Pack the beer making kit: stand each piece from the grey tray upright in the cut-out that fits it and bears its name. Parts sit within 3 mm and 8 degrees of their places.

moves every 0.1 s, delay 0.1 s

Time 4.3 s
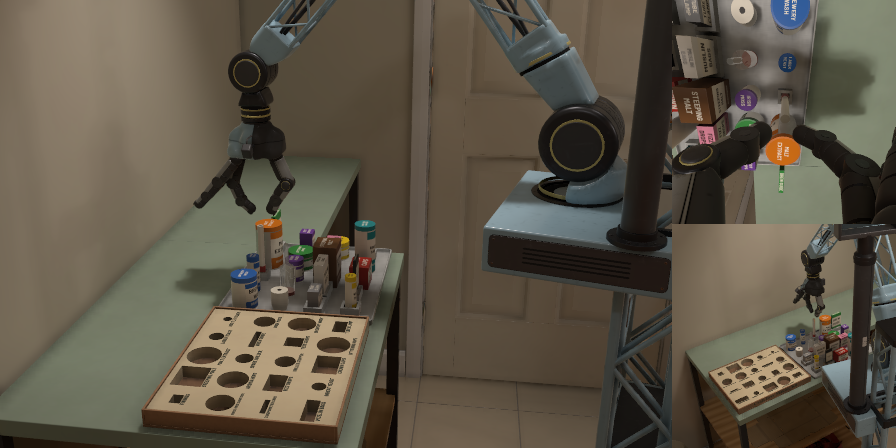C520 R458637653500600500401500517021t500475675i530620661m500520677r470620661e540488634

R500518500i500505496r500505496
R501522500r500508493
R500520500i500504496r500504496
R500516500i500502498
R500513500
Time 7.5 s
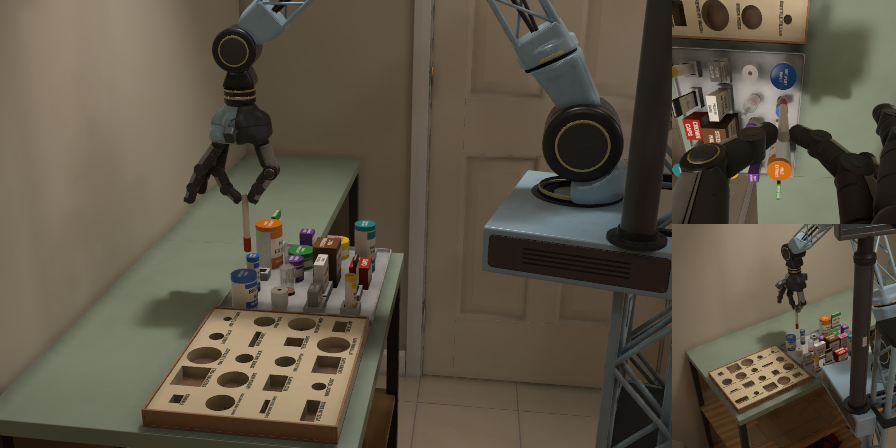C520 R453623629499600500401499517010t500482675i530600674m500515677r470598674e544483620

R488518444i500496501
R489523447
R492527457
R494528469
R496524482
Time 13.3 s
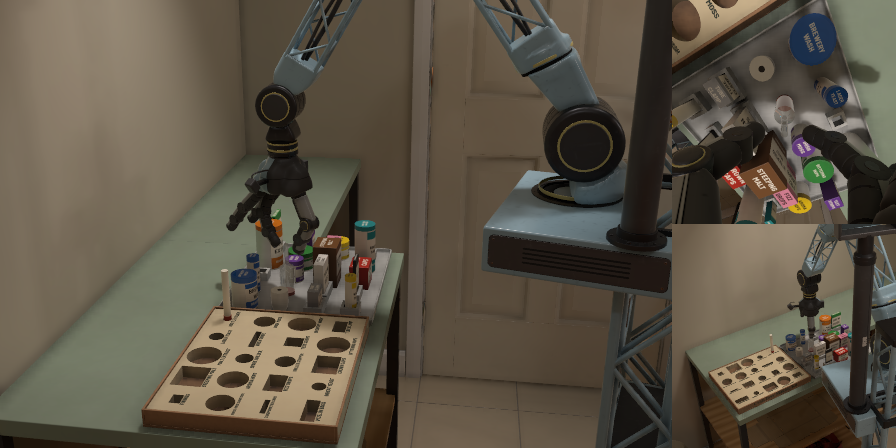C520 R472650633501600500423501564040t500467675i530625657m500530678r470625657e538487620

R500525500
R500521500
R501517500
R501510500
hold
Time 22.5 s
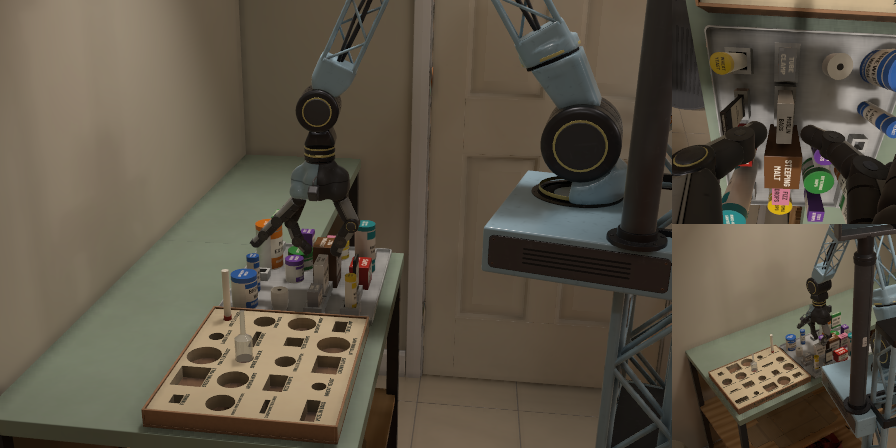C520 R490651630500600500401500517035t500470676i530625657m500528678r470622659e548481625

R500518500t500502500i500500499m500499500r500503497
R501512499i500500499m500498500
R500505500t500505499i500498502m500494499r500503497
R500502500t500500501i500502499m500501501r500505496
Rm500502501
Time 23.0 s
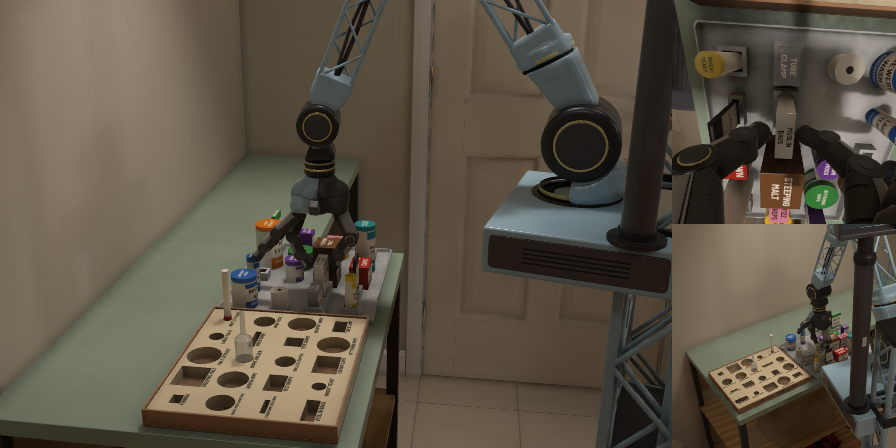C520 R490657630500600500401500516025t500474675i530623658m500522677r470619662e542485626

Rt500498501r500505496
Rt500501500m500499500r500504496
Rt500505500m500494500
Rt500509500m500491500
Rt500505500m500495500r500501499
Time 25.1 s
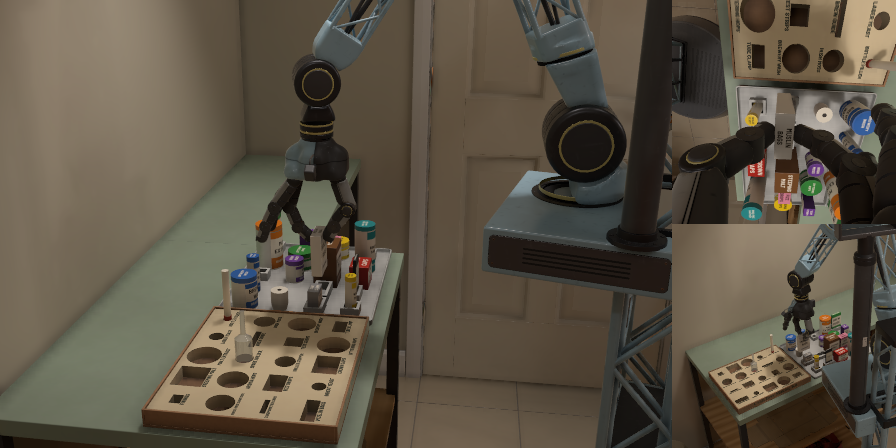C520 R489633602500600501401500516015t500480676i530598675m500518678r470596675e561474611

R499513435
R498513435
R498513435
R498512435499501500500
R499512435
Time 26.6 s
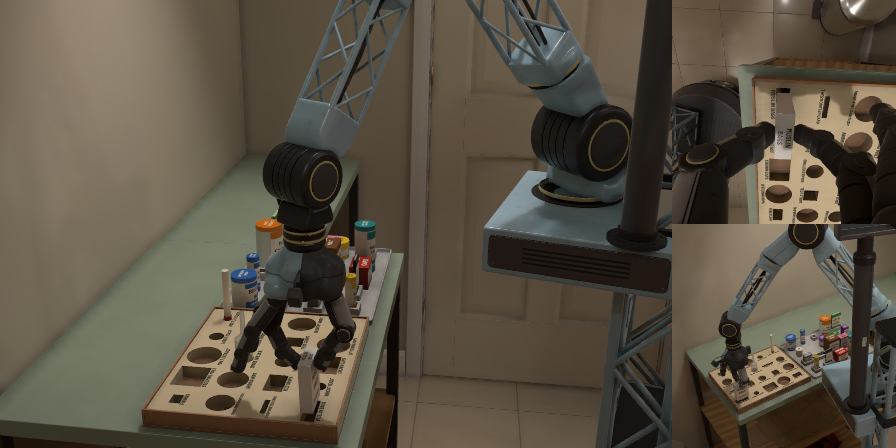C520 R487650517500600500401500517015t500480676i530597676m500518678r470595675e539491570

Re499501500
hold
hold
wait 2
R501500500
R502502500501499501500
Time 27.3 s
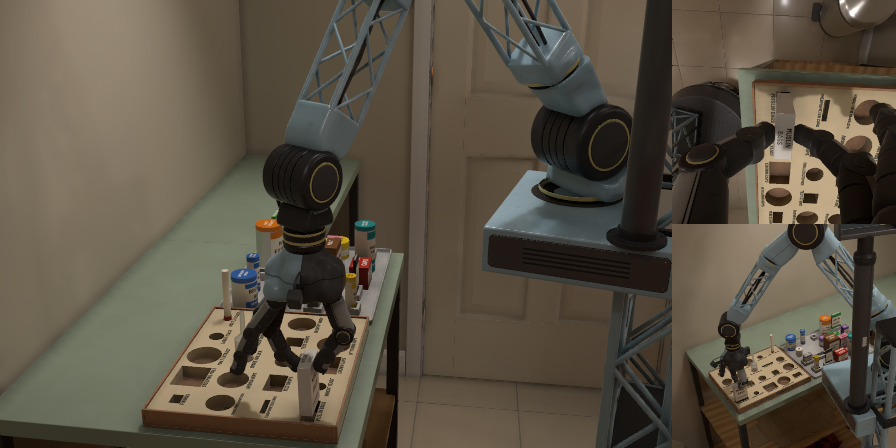C520 R487650517500600500401500517015t500480676i530597676m500518678r470595675e538491570

R502504500
R501506501
R500506502
R500506501
R500506500
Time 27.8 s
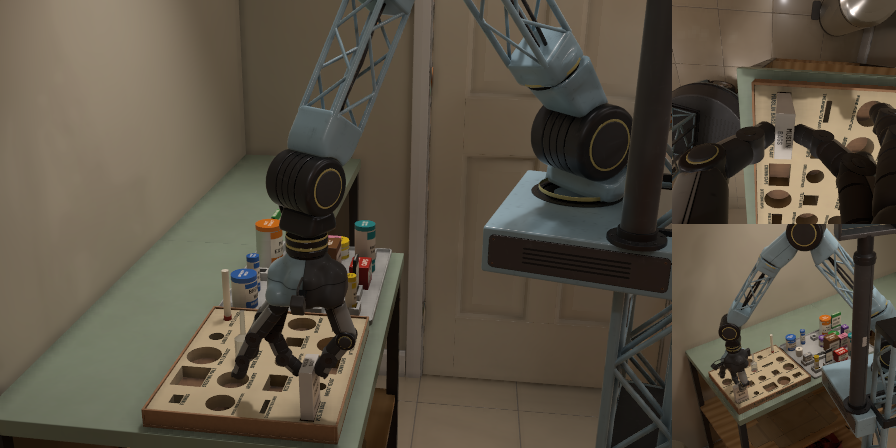C520 R488652517499600501401499516015t500480676i530597676m500518678r470595675e538492568

R500506500
R500506500
R501505500
R500505500
R500505501
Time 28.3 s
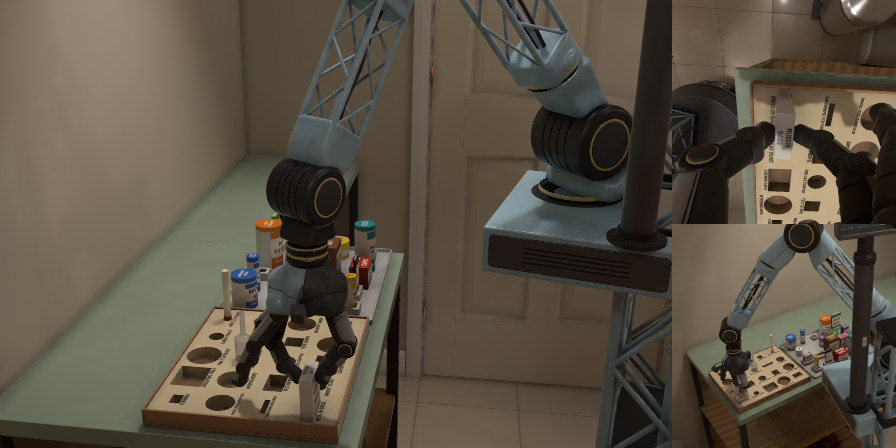C520 R488655517499600501401499516015t500480676i530597676m500518678r470595675e537494567

R500503500
hold
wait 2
Rt500504499m500493498
R500500500t500501500m500499500
R500501500t500499500m500501500
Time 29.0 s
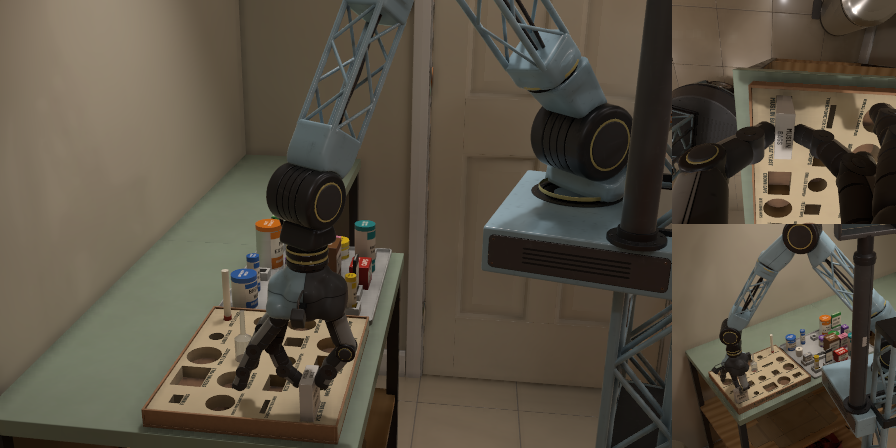C520 R488656517499600501401499516015t500480676i530597676m500518678r470595675e536495566

hold
R500501500t500499499m500500499
R500501501t500499499i500502499m500501499r500502499
R500500501t500495500m500505500
R500497500t500495500m500505500
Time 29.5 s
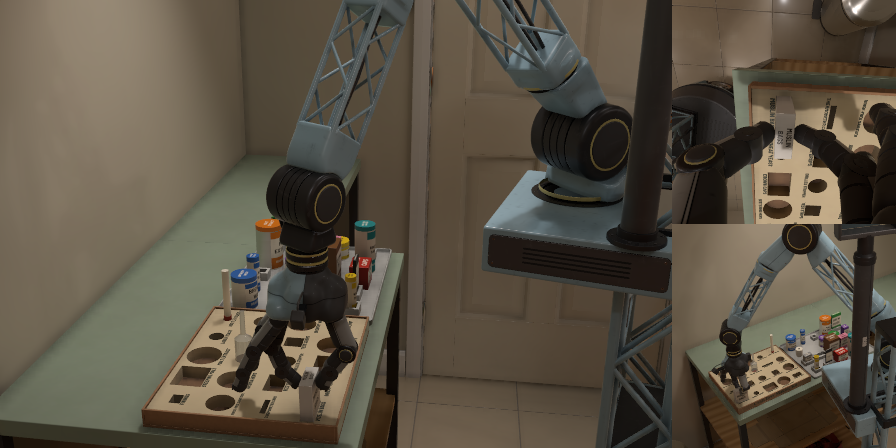C520 R488657517499600501401499516019t500478676i530598676m500520678r470595675e536495566

R501489500t500497500i500507496m500503500r500507497
R501481502i500515491r500514492
R503469513i500519487r500521487
R504462526i500515489r500518488
R508471545i500512491r500514491
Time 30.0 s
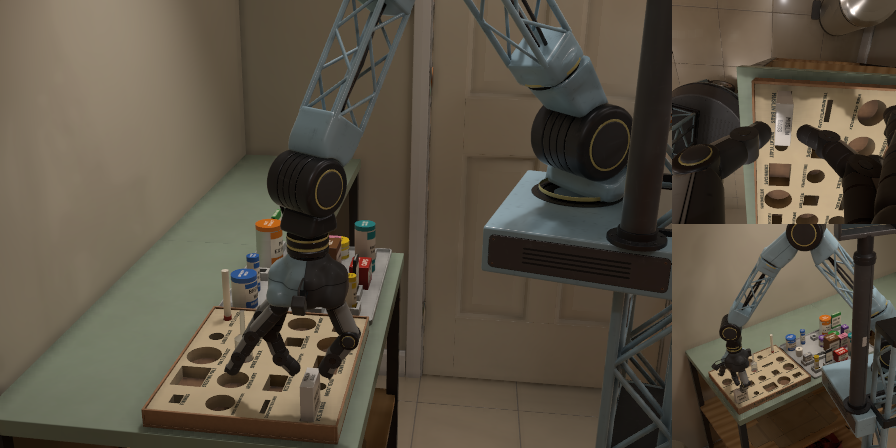C520 R488652517499600501401499516027t500474676i530608669m500524678r470605670e540491570

R511487559i500508494
R512500567r500504496
R512503568r500502498
R513503568i500501499
R512503567
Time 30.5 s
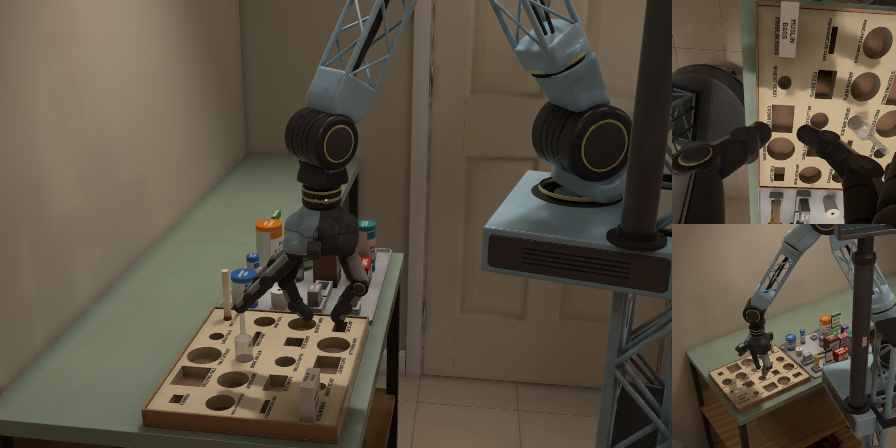C520 R493643546499600500401499516027t500474675i530624658m500524678r470623658e549481586

R511503567
R512504568500501499500
R512503568
R512503568
R512503567
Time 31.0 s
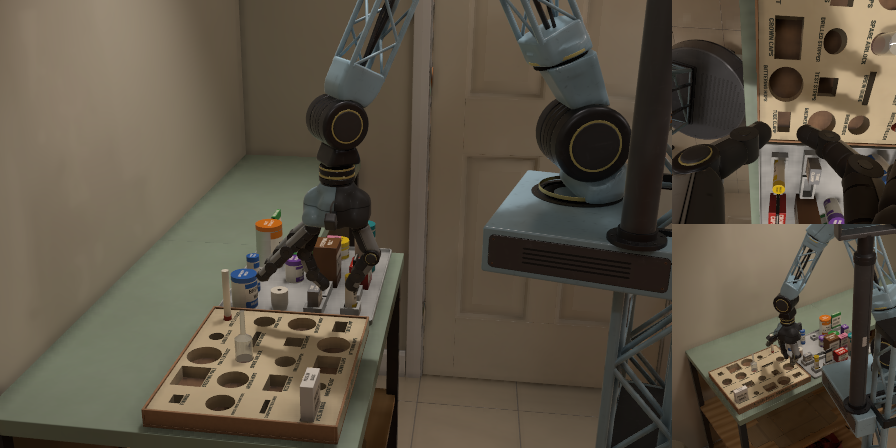C520 R499645580499600499401500516027t500474675i530625657m500524678r470624657e554476602

R512503567
R512503566
R512503563
R510503554
R508502544
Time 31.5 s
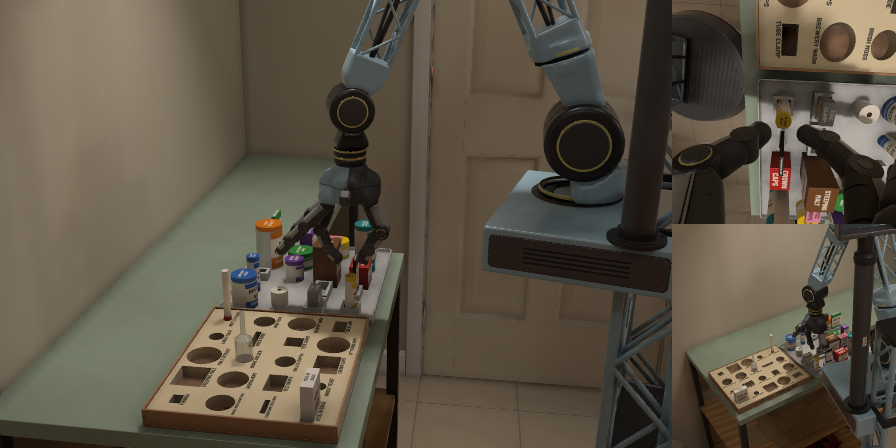C520 R505647613500600499401500516027t500474675i530625657m500524678r470624657e559475616

R505501530
R503501519
R501500509
hold
hold
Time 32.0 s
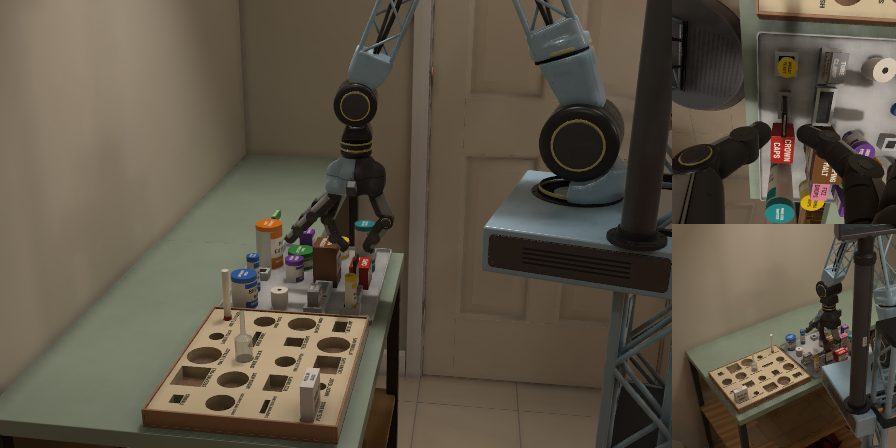C520 R507647627500600500401500516027t500474675i530625657m500524678r470624657e560475623

hold
hold
R500509500t500503500m500497500
R500518500t500504500m500495500
R500521500
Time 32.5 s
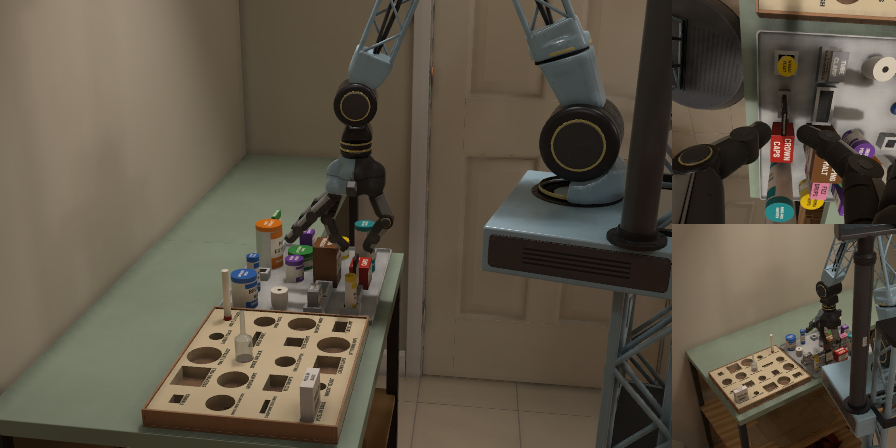C520 R507648627499600500401499516026t500475675i530625657m500524678r470624657e559475623

R500516500i500499501m500496499r500499501
R501509500t500500501i500499500m500499500r500501500
Rt500501500m500498499r500500501
Rt500503499i500498502m500494498r500497503
Rt500501500i500501499m500499500r500499500
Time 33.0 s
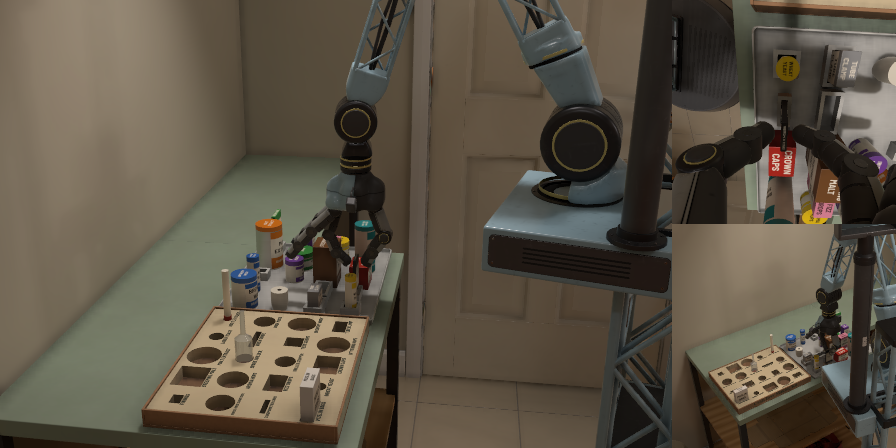C520 R507655627500600500401500516018t500478676i530623658m500519678r470625657e552479624

Rt500503499i500498502m500496499r500498501
Rt500502501i500500499m500500502r500501499
Rt500504500m500498501
Rm500497501
Rt500505500m500495500
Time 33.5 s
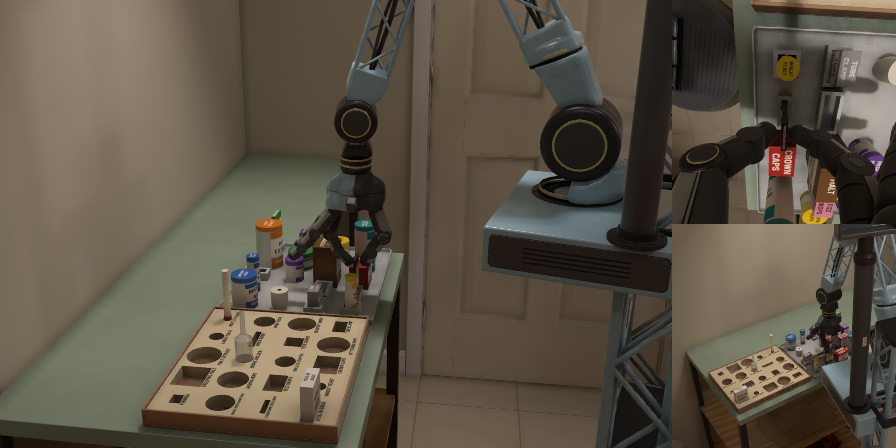C520 R507655627500600500401500516011t500481676i530619662m500515678r470621661e552479624

Rm500495500
Rt500504500m500495500
Rt500501500m500497499
Rt500504498i500503497m500492496r500499500
Rt500507497i500499501m500488494r500496504
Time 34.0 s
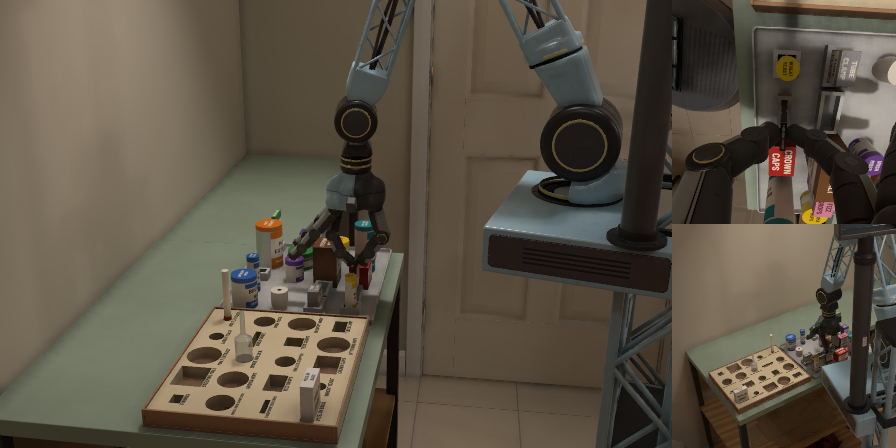C520 R507655627500600500401500516004t500484676i530619662m500512679r470622659e552479624

Rt500508496i500495504m500487494r500492506
R500495500t500508497i500494505r500492506
R500486500i500493505r500492506e515493501
R500471499i500494504r500492505
R499454497r500493504
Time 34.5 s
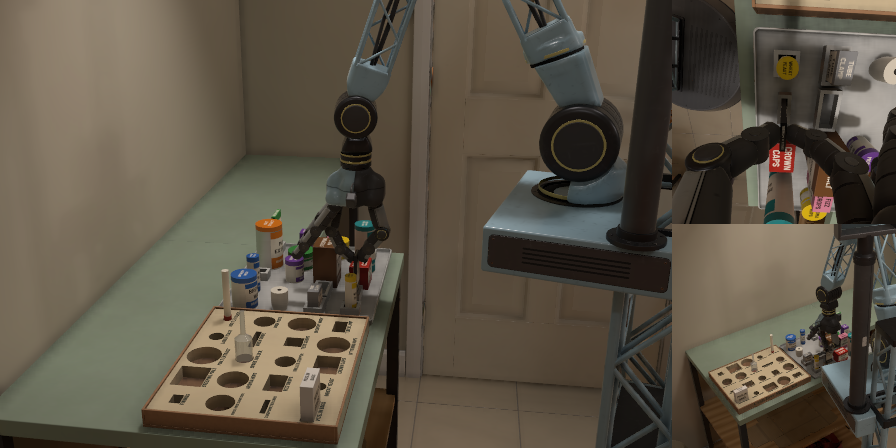C520 R507652627500600500401500516002t500485675i530610669m500510678r470611668e554478624

R496445487
R490446472i500502498r500494503
R483460456r500493504
R478478444
R476495438r500494503
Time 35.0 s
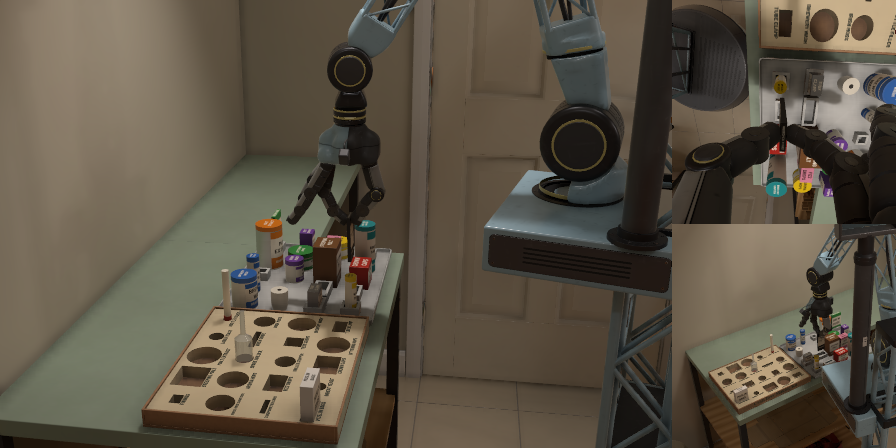C520 R504630617499600500401499517002t500485675i530603674m500511678r470602673e575469615

R476506436
R476512436
R476514437
R476515437r500498501
R477515438
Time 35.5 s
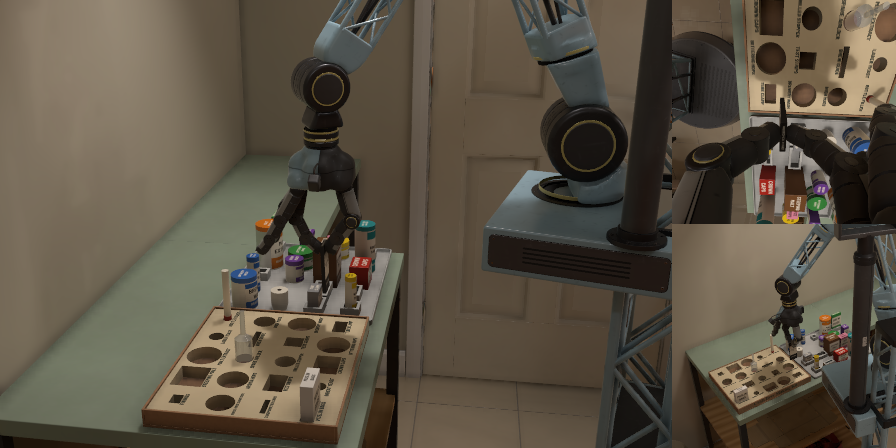C520 R491632583500600501401500517002t500485675i530602674m500511678r470596676e562473608

R477515437
R477515438
R477515438
R477515438
R477514439
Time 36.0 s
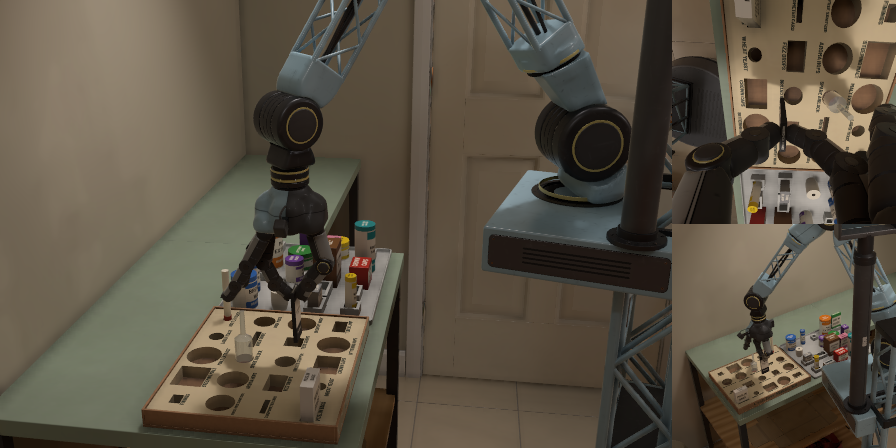C520 R479640552500600501401500517002t500485675i530602674m500511678r470595677e544482595

R477514440
R480513445e475524473
R483511453
R487507466
R492503479
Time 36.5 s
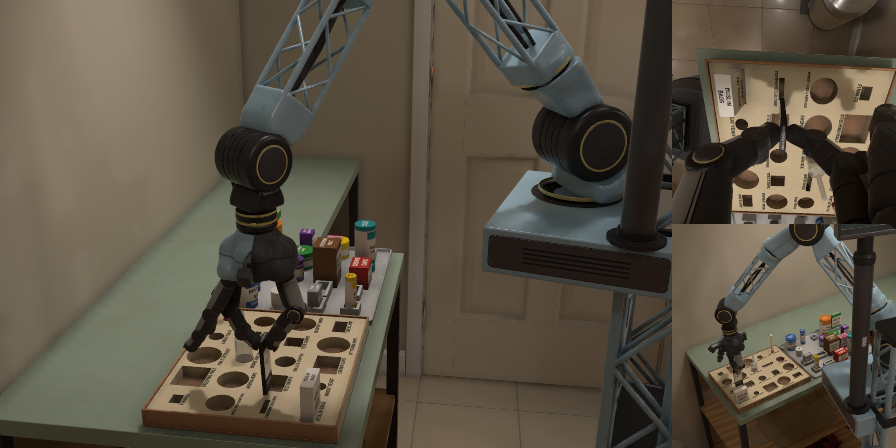C520 R469646525500600501401500516002t500485675i530602674m500511678r470595677e530494580

R496501489
R498501496
hold
R500501500
hold
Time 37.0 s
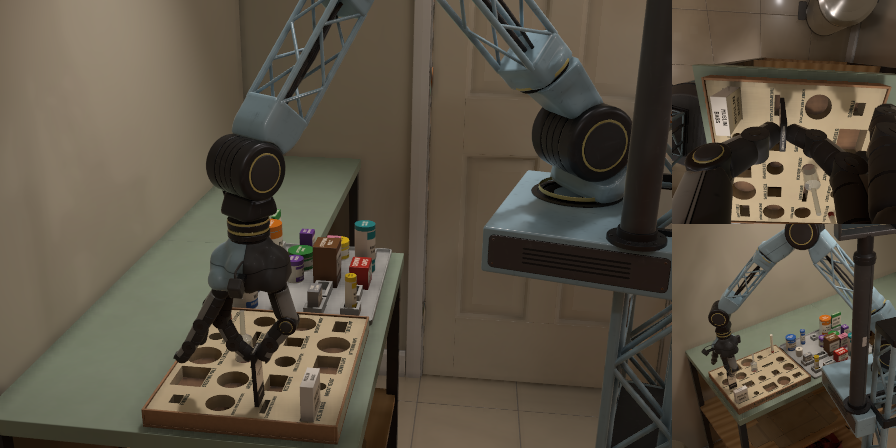C520 R468647520500600500401500516002t500485675i530602674m500511678r470595677e528497577

hold
R501500500
R504499499500500501500
R506499498
R506499498500500501500
R504501499500500501500
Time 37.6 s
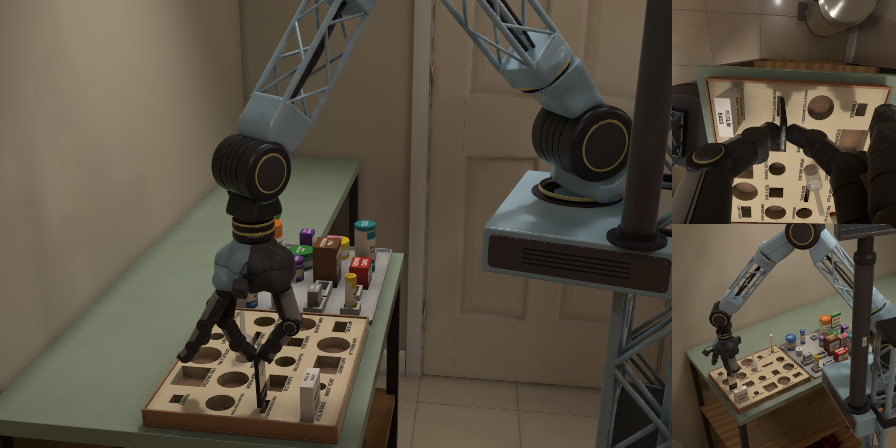C520 R469647520499600500401499516002t500485675i530602674m500511678r470595677e529496576

R502503500
R502504500
R501505501
R500506501
R500506501
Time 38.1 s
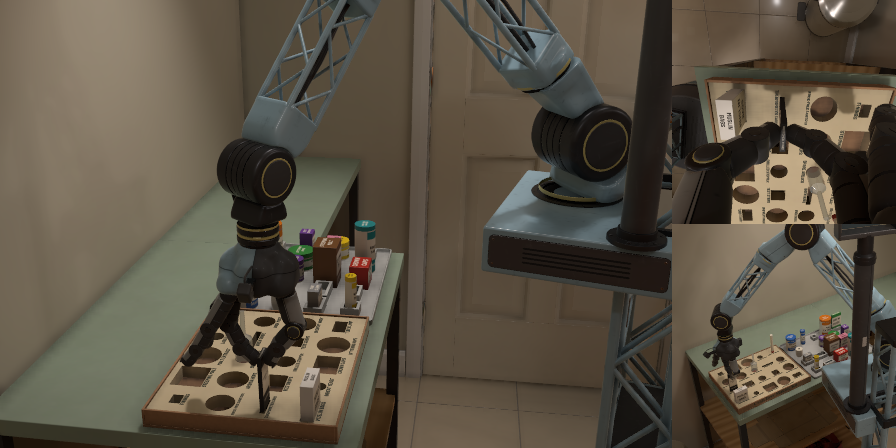C520 R470649519498600500401498516002t500485675i530602674m500511678r470595677e530496575

R500506500
R500506500
R500506500
R500506501
R500506501
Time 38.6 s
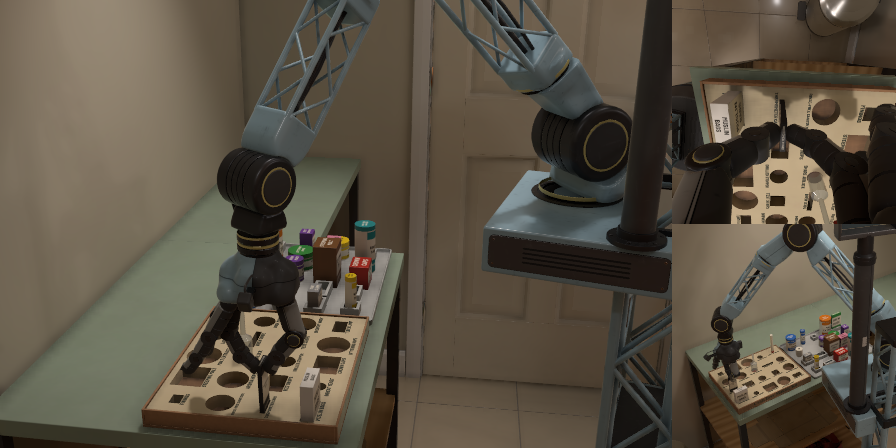C520 R470652519498600500401498516002t500485675i530602674m500511678r470595677e528498574

R500505501
R500502500
hold
hold
hold
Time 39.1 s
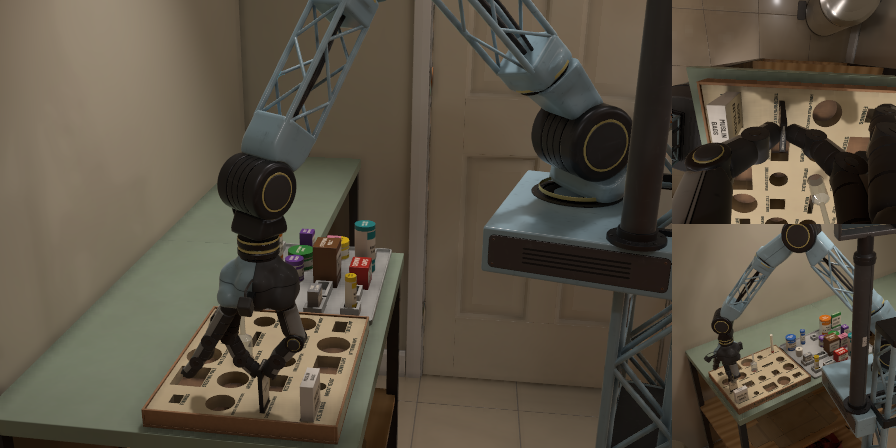C520 R470654520498600500401498516002t500485675i530602674m500511678r470595677e527499574

R500501500t500506497i500505497m500491496
Rt500502499i500502499m500497499
R500501500t500499500i500501500m500501500
R500501500i500499500
Rt500499500
R500501500t500499500m500500499
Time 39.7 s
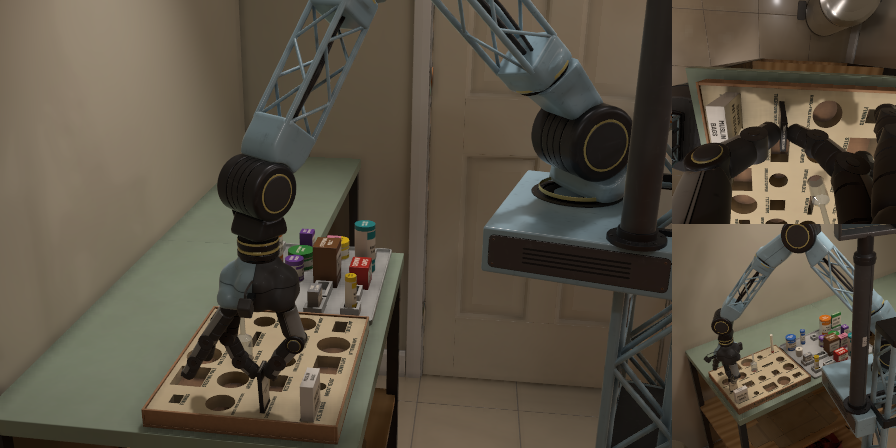C520 R470654519498600500401498516005t500484675i530601674m500513678r470595677e527499573

Rt500496500i500505497m500504500r500505497
R501499502t500492500i500511494m500509500r500513493
R503498509t500489500i500515490m500512500r500517491
R506497519t500488500i500514490m500512500r500516490
R511496536t500488500i500512490m500511500r500514490
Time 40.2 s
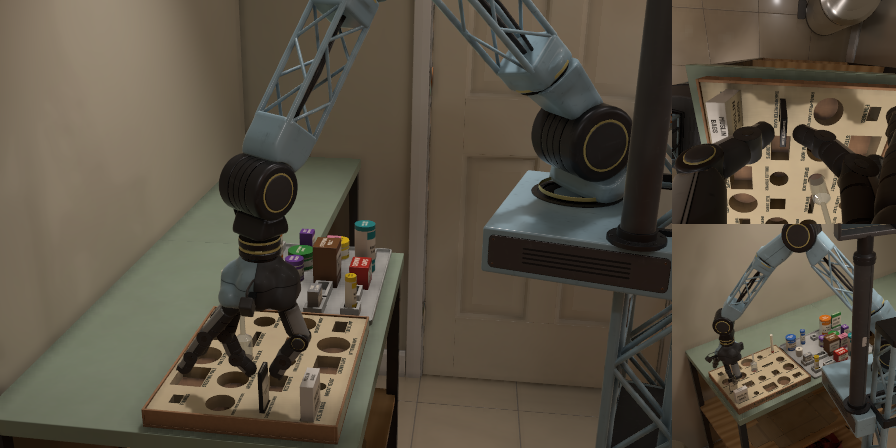C520 R470654520498600500401498516019t500477676i530611668m500520678r470606671e527499574

R515495551t500488500i500508493m500511500r500507495
R519494561t500489500i500506495m500511500r500507494
R520494564r500505496
R520494564501500499500t500496500r500507494
R520495564
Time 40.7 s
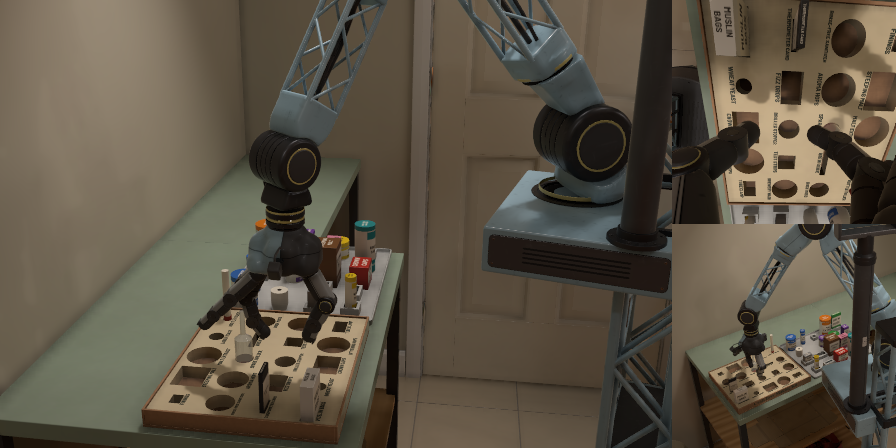C520 R478652545497600500401498516051t500462676i530625657m500536678r470619662e534490587

R519495564
R520495565e518486537
R520494565e519487537
R520494565e520488535
R520494564500500499500e521489531
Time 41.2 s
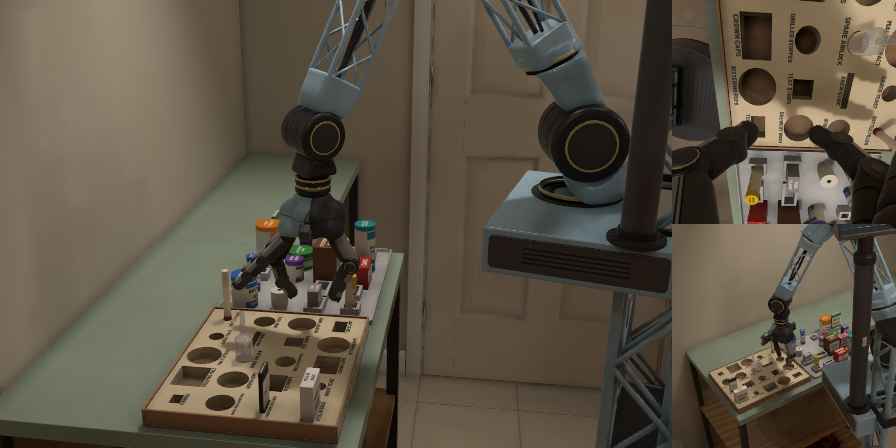C520 R488649580498600500401498516054t500460676i530625657m500538678r470624657e544482605

R519494564
R520495565
R520495564
R520494564501501499500
R519494565
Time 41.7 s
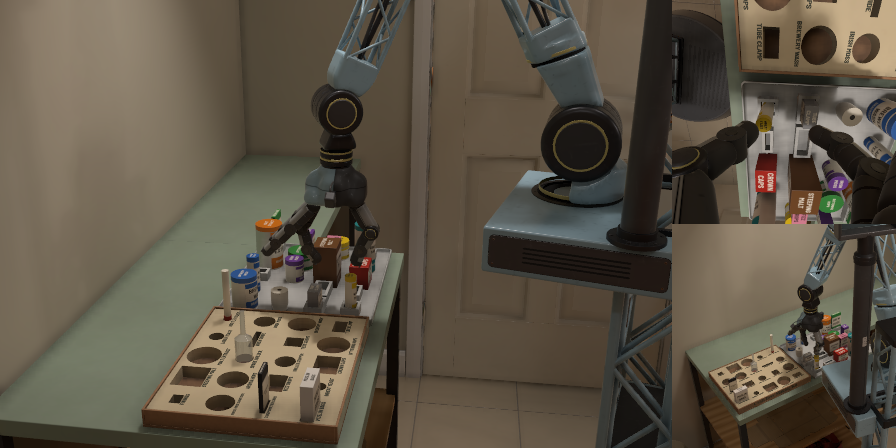C520 R498646612498600500401499516054t500460676i530624657m500538678r470624657e555477620

R520495565
R520495564500500499500
R519494563
R518494561
R516495552
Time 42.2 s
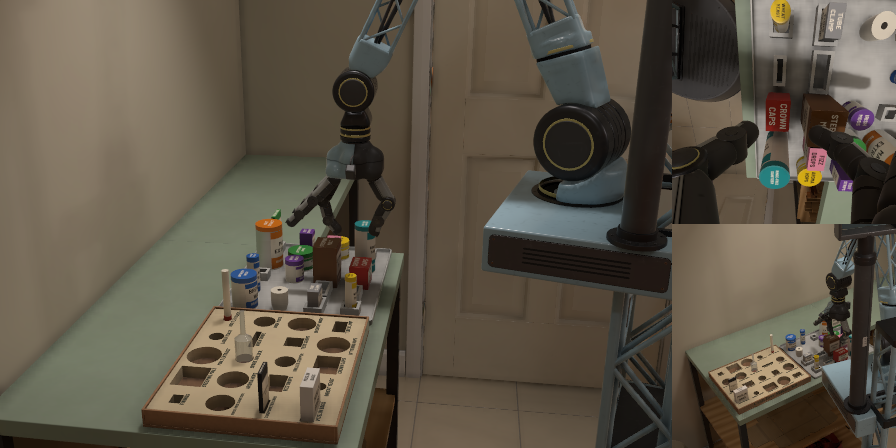C520 R508644644500600499401500517054t500460676i530624657m500538678r470624657e565475633

R514497542
R509498529
R505498518
R502499508
hold
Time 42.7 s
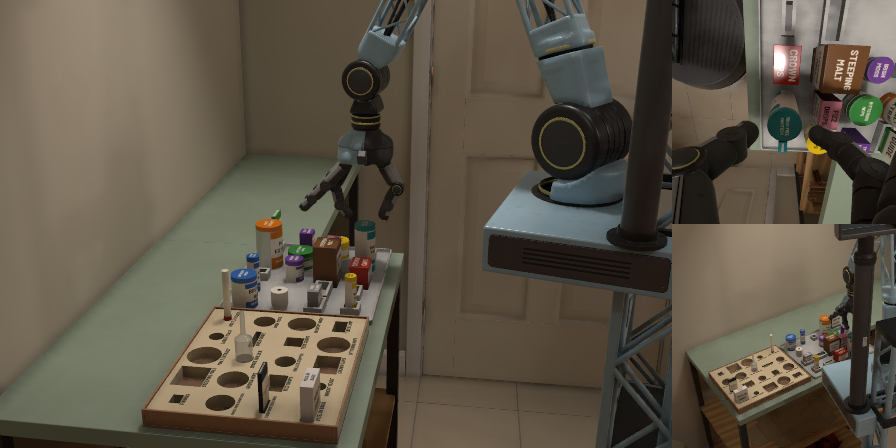C520 R513642661500600500401500517054t500460676i530624657m500538678r470624657e571475639

hold
hold
R500508500
R499517499
R499521499
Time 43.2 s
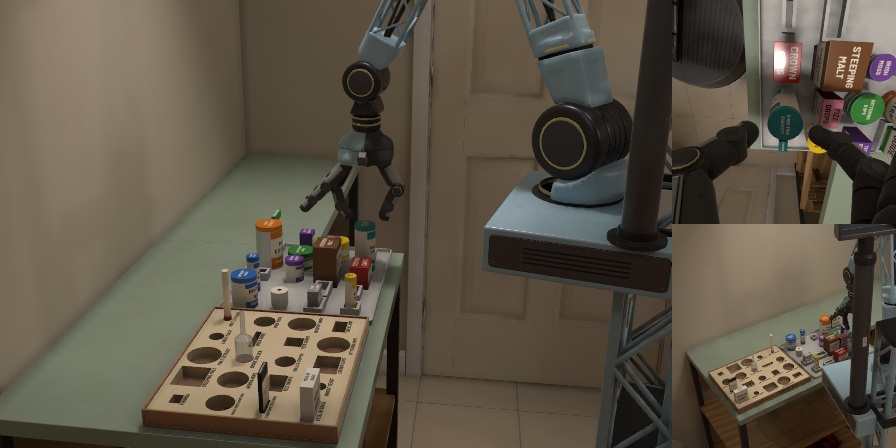C520 R513644661500600500401500517054t500460676i530624657m500538678r470624657e570475640

R499517499
R501509500
hold
hold
hold
Rt500503500m500497500
